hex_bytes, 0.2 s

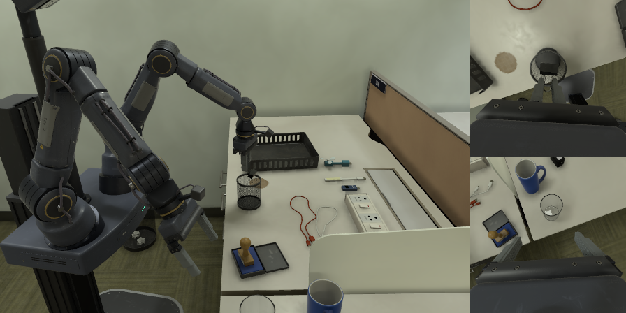R -88 573 642, 48 87 -14, -28 0 -96, 110. L 24 634 1164, 0 100 0, -44 0 -90, 15. Camera 796, -1 45 89, 100 3 0

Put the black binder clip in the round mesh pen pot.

8007FF8008008008000007FB806898800800800FFF
